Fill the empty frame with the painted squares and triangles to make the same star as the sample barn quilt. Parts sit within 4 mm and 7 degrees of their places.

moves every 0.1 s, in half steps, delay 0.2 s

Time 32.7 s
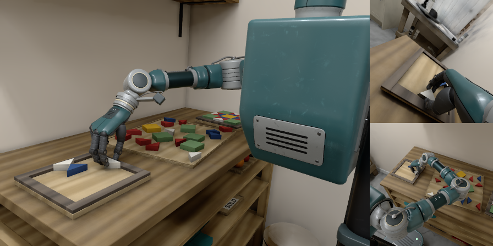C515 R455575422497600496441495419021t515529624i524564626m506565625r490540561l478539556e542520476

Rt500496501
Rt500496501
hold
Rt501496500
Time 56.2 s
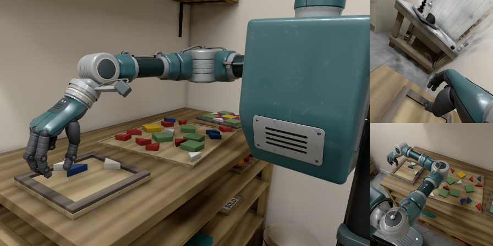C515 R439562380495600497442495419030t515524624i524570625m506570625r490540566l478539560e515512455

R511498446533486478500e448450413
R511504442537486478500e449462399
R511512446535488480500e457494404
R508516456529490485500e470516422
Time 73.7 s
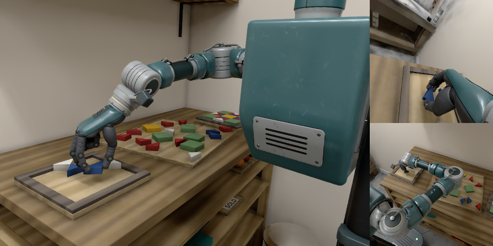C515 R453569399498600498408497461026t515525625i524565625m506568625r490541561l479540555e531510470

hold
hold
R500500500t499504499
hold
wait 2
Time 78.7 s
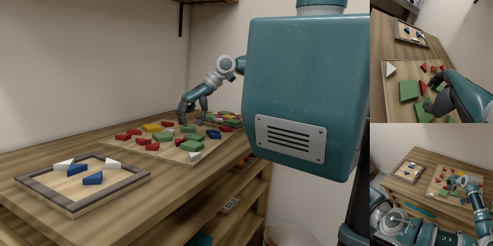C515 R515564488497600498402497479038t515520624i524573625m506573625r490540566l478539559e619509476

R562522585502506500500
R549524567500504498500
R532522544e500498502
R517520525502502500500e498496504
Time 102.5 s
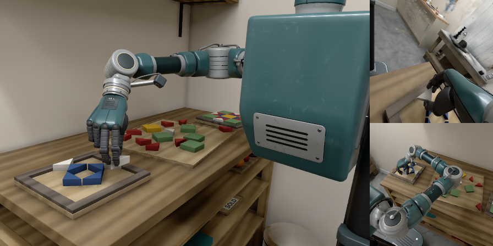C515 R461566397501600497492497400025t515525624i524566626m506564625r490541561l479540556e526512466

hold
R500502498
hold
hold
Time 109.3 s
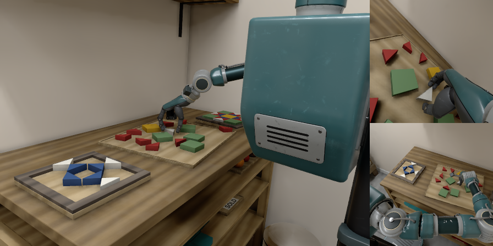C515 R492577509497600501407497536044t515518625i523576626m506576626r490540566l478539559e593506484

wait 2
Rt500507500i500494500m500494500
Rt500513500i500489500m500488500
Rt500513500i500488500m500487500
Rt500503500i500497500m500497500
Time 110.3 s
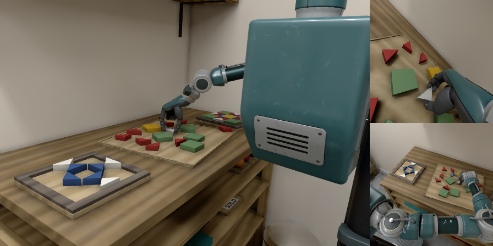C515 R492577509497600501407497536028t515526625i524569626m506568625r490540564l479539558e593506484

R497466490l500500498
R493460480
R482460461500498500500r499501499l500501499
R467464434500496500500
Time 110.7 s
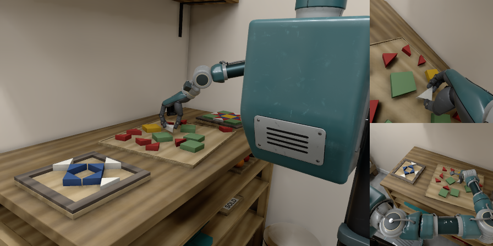C515 R491571508497600501407497536025t515527624i524568626m506566625r491540562l479540556e594504484

R456472412500494500500e466484504
R449476397500492500500e458480504
R446480389500492500500
R446484387500492500500
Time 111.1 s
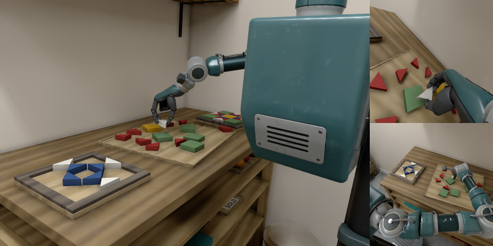C515 R482565491497600501405497532025t515527624i524568626m506566625r490541561l479540555e588500485

R444486387500492500500
R444490385500492500500e422488496
R446492385500492500500e418490492
R446492387500492500500e413492485
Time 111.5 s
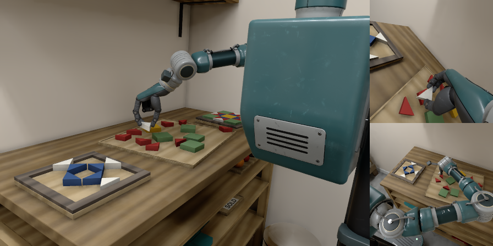C515 R472562470497600501404497527025t515527624i524568626m506566625r490541561l479540555e577499485

R446494387500492500500e407496479
R444494385500492500500e405496473
R444498385500492502500e406500467
R446500387500492502500e406500459
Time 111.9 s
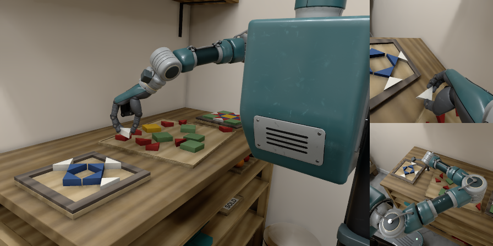C515 R459561445497600501402497522025t515527624i524568626m506566625r490541561l479540555e557497482

R446502387500492500500
R446506387500492500500
R446510387500492500500
R446514387500492500500e414510429
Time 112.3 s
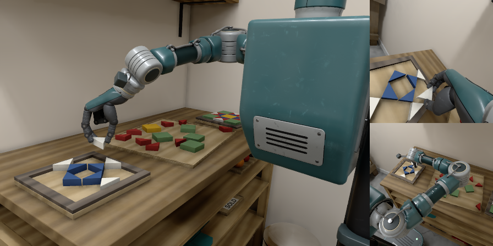C515 R445562418497600501401497515025t515527624i524568626m506566625r490541561l479540555e531498470

R451518397500492500500
R460520414500494502500
R471522438500496502500
R482524461500496502500
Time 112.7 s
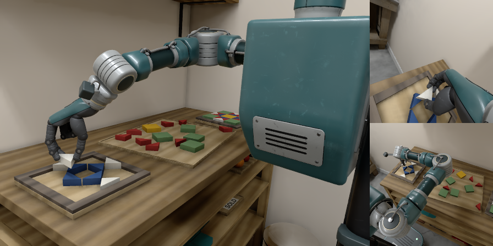C515 R435565399498600501401498510025t515527624i524568626m506566625r490541561l479540555e517500458

R491518480e489528487
hold
hold
hold
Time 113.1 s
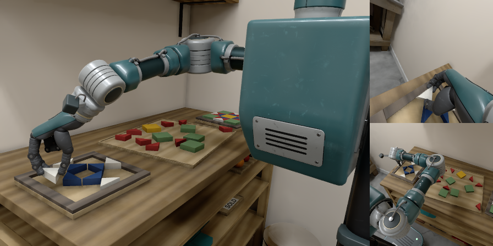C515 R432569391497600501400497508025t515527624i524568626m506566625r490541561l479540555e511505451

hold
hold
R504506498498500498500
R504512498
R504516498
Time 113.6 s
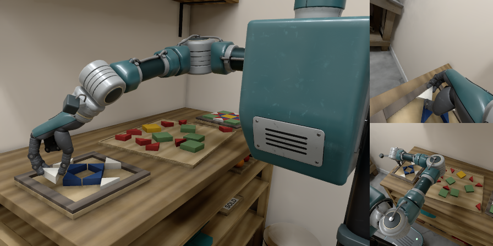C515 R432569392497600501400497508025t515527624i524568626m506566625r490541561l479540555e511506451

R502514498e506540506
R502512502
R502510504
R500508502
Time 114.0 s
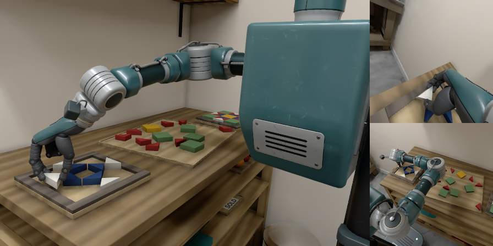C515 R432573392498600500400498508025t515527624i524568626m506566625r490541561l479540555e512512452

R500514500
R500512496
hold
R502502496
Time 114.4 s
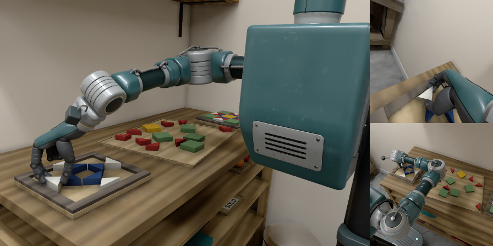C515 R432575392498600500400498508025t515527624i524568626m506566625r490541561l479540555e512514452

hold
hold
hold
R500500498t500503500i500498500m500499500
Rt499500500i500499500m500499500
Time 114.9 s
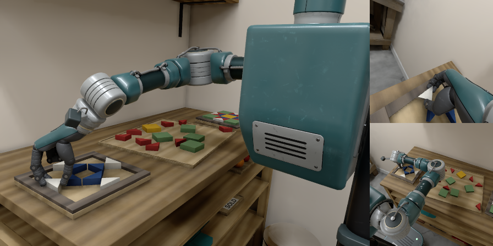C515 R432576392498600500400498508025t515527624i524568626m506566625r490541561l479540555e512514452

Rt500499500i500501500m500501500
Rt500499500i500502500m500502500
Rt500498500i500503500m500503500
Rt500497500i499504500m500504500
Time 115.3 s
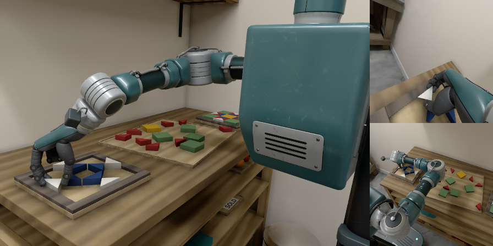C515 R432576392498600500400498508027t515525625i525568626m505566626r490541561l479540555e512514452

Rt500495500i499506500m500507500r500500502l500500502
Rt500497500i499505499m501506500
Rm501503500r500499503
Ri500500499r500500502l500500502
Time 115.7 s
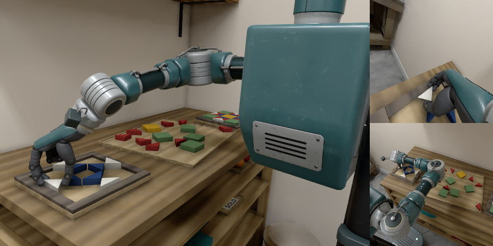C515 R432576392498600500400498508038t515521625i524574626m506573626r490541562l478540556e512514452

Ri500498500m500499500r500500502
Rr500500502
Rl500499501
hold
Rl501499501
R502488498t500495500i500505500m500505500
R502470498t500489500i500510500m500511500
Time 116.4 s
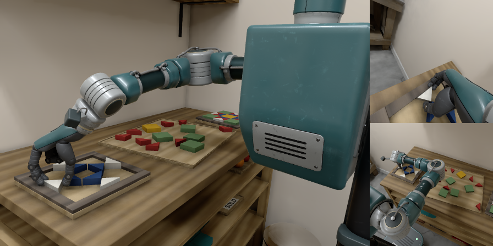C515 R432576392498600500400498508038t515521625i524573625m506573626r490540566l478539559e512514452

R506458506t500485500i500515500m500515500
R511456517
R524462539
R539470564e549480555
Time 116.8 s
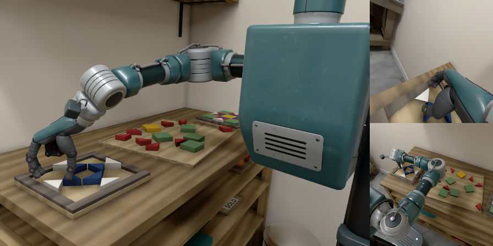C515 R433569393498600500400498508062t515509625i524585626m506585626r490540566l479539560e513510454

R552478587e569480568
R561482601e584484572
R565488607e598494573
R564488609e605492565
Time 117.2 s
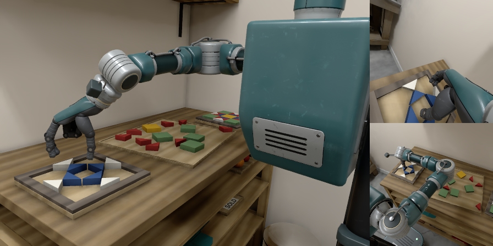C515 R442563408497600500400497508069t515505625i524589625m506589626r490540566l479539560e528506468

R565492607e607492556
R565494607e612498548
R564496609e612500538
R564498609e609502528
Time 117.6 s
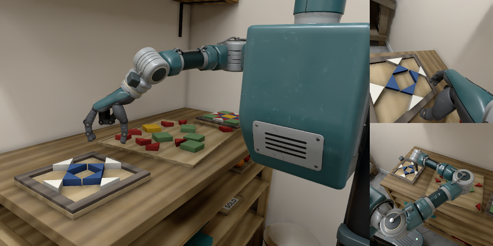C515 R454561429497600499400497508069t515505625i524589625m506589626r490540566l479539560e545504478

R565498607502498498500e607502520
R565500607e602502511
R564502609e600506505
R564502609e590506499
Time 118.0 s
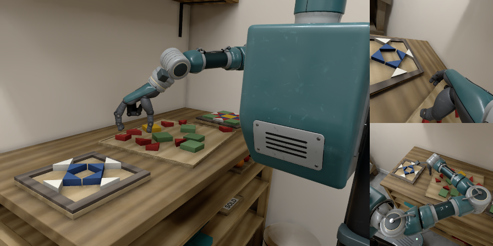C515 R471561456497600500400497507069t515505625i524589625m506589626r490540566l479539560e575505485

R565504607
R563506607
R565510607
R564512609
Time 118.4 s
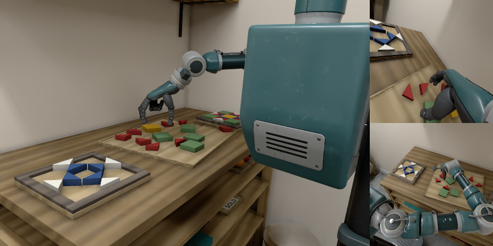C515 R483561477497600500400497507069t515505625i524589625m506589626r490540566l479539560e590506485

R565514607500500498500
R563518607e528508493
R557522597e518506495
R548524579e510510497
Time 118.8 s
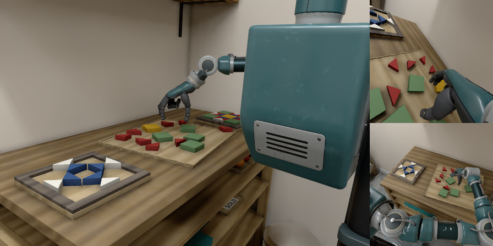C515 R499565505498600499400498508069t515505625i524589625m506589626r490540566l479539560e603510482

R535524556e504512498
R522522535e496510502
R511516517
R504506504
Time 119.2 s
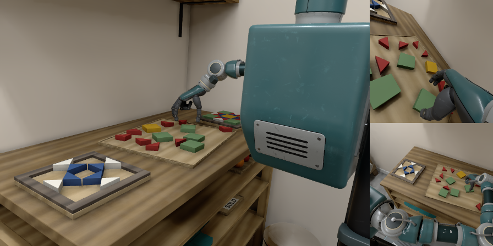C515 R509570521498600500400498508069t515505625i524589625m506589626r490540566l479539560e604511482

R500500498
hold
hold
R498506496
R498514494
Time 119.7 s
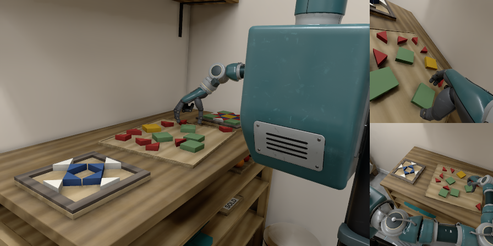C515 R510572522498600500400498507069t515505625i524589625m506589626r490540566l479539560e604512482

R498518496
R500518496
R500516498
R500510498
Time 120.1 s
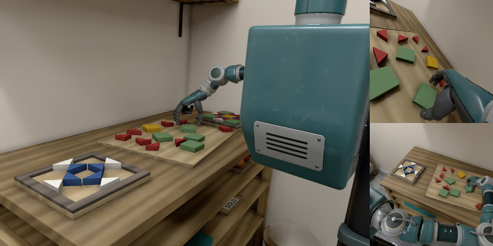C515 R509574522498600500400498507069t515505625i524589625m506589626r490540566l479539560e603513482

R500504496
hold
hold
hold
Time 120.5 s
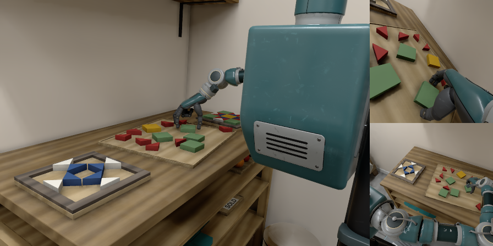C515 R509577522498600500400498507069t515505625i524589625m506589626r490540566l479539560e603514482

Rt500504500i500494500m500494500
Rt500509500i500489500m500489500
Rt500510500i500488500m500488500
Rt500510500i500495500m500495500
Rt501501500i500500499m500500499
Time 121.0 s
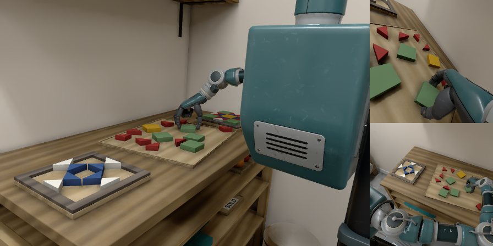C515 R510577522498600500400498507057t515509625i524581625m506582626r490540566l479539560e603514482

Rt501503500m500499499r500500498l500500498
R500492498i500499500r500500497
R500478498i500498501l500500497
R496466492r500500497
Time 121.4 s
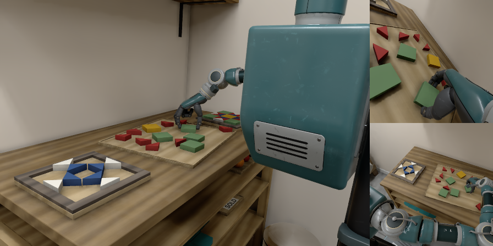C515 R510577522498600500400498507057t515509625i524581625m506581625r490540565l479539559e603514482

R489458479502502500500
R474458461502504500500t499504500r500501498l500501498
R457466440500508500500
R442474419500510500500e484482507
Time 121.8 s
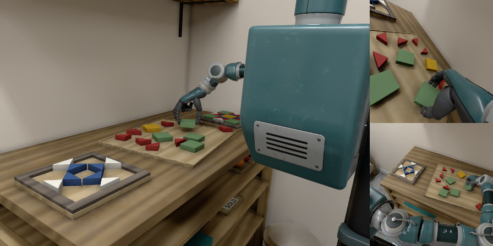C515 R507569518498600501400498509057t515509625i524581626m506581625r490540562l478539556e604511482

R433476404500512500500e472478507
R429480396500512500500
R427484396500514500500
R427486396500514502500
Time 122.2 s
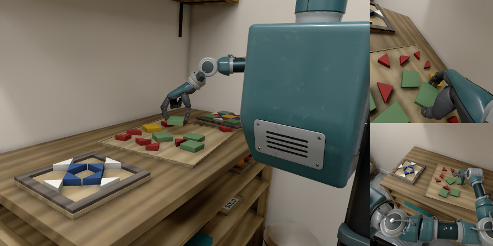C515 R495565502498600501401498516057t514509625i524581626m506581625r490541561l478540555e600508483

R427488396500514502500
R427490394500514500500e416486506
R427490394500512500500e408486501
R427492394500512500500t501504500e400490495
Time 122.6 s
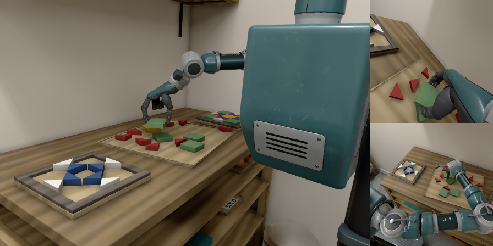C515 R479562480498600501403498526057t514509625i524581626m506581625r490541561l478540555e587506485

R427494396498514500500e391496486
R427496394500514502500e389494478
R427498394500514502500
R427498396500514500500
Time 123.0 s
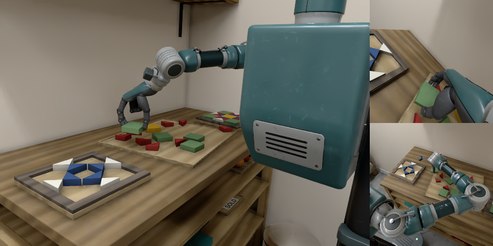C515 R460561455498600501407498536057t515509625i524581626m506581625r490541561l478540555e558503482

R427500396500514500500e385502448
R427504394500512500500e389500438
R429506394500512500500e394502428
R429510396500512502500e398508419
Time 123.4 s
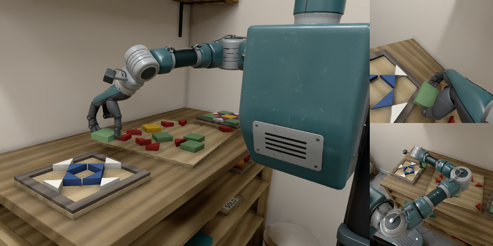C515 R446561436498600502410498544057t515509625i524581626m506581625r490541561l478540555e539503475

R427514396500514502500
R435518407500512500500e418530412
R446520421500508500500
R463520442500506502500
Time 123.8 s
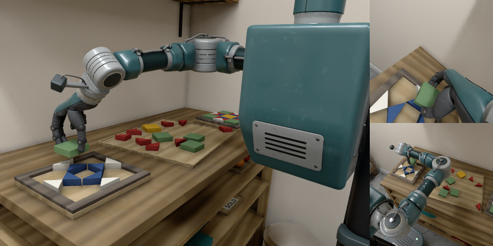C515 R429564412499600502416498554057t515509625i524581626m506581625r490541561l478540555e512506453

R478522463500506502500
R489516481e487554477
R496508492e496548492
Re500522498
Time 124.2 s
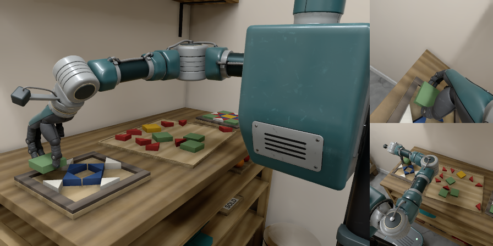C515 R422568403499600502418498557057t515509625i524581626m506581625r490541561l478540555e506510444

R502496500
hold
R502502500498500500500
R502506502494500502500
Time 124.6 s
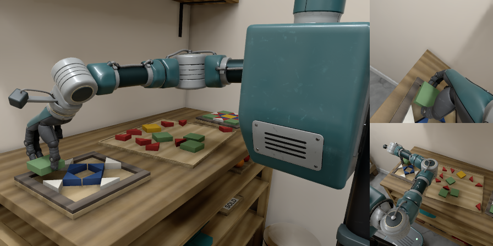C515 R422569403498600502418498557057t515509625i524581626m506581625r490541561l478540555e506516443

R504510502494500504500
R504514502
R504514500
R504510500
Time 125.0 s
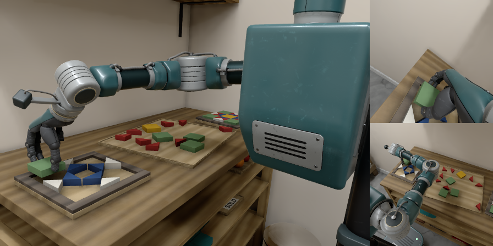C515 R422571403497600498418498557057t515509625i524581626m506581625r490541561l478540555e507518445

R506508498
R504510498
R500512498
R498510498
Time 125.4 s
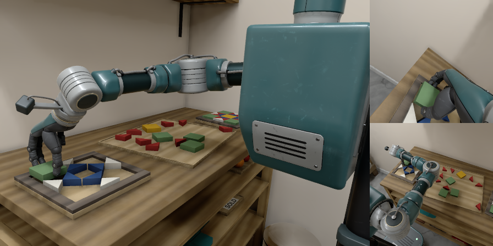C515 R423573403497600498418498557057t515509625i524581626m506581625r490541561l478540555e508519445

R498506498
R498502498
hold
hold
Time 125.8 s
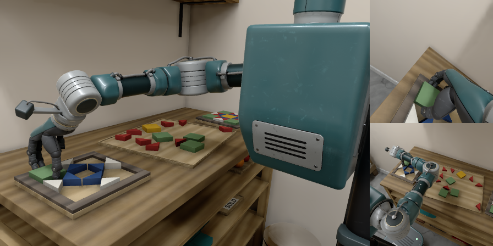C515 R422575403497600498418499557057t515509625i524581626m506581625r490541561l478540555e507521444

hold
hold
hold
R502498500
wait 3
Rt500502500i500499500m500499500
Rt500501500i500500501m500499500
Rt500499500i500501500m500501500
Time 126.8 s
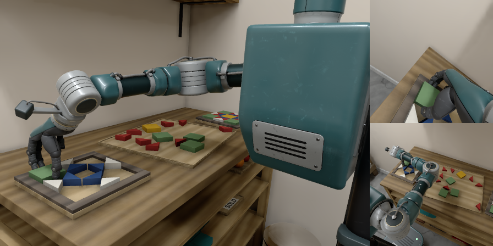C515 R422575403497600498418498557057t515509625i524581626m506581625r490541561l478540555e507521444

Rt500498500i500502500m500502500
Rt500497500i500503499m500503500
Rt500497500i500503500m500503500
Ri500505500m500505500r500500502l500500502
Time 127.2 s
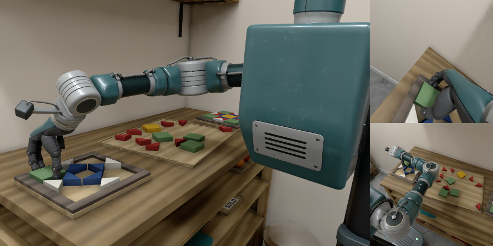C515 R422575403497600498418498557061t515507625i524583626m506583625r490541561l478540555e507521444

Rt500499500i500504500l501499502
R502490498m500503500l501499503
R502470498r500500502l501499503
R508456504r500500502l500500502e500470508
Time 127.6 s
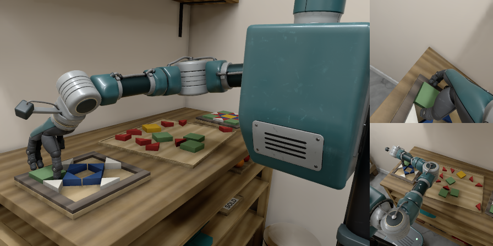C515 R422575403497600498418499557067t515505625i524588626m506587625r490541563l479540557e507521444

R517454515r500500502l500500502e509468520
R534460532r500500502
R555468553500498500500
R576476572
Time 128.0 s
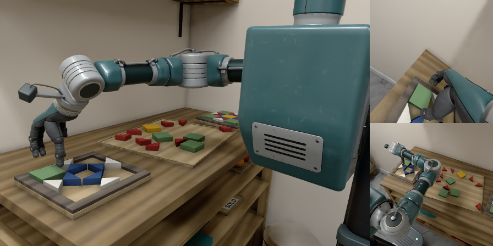C515 R425566406497600498418498557068t515505625i524588626m506588625r490541565l479539559e508516447

R588482585500498498500e582490586
R594486589502496498500e598488587
R595490591e608492582
R596494589502496498500e616496574
